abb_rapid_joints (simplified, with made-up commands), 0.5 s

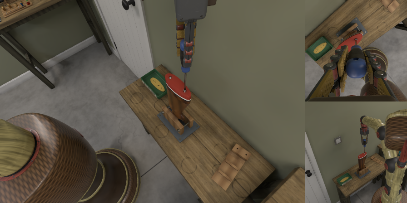R joints 35 14 19 75 0 72 16, 543 -359 500, 0 -1 -100, -78 -63 0, 30. Torso joints 263. Base. Camera 267 -521 813, 32 40 -86, 62 -78 -13
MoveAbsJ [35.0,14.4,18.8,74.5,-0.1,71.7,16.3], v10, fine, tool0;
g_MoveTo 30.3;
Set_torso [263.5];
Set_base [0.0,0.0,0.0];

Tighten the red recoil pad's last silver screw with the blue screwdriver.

MoveAbsJ [35.1,14.4,19.0,74.8,0.1,71.1,82.9], v10, fine, tool0;
g_MoveTo 0.0;
Set_base [0.0,-0.1,0.0];
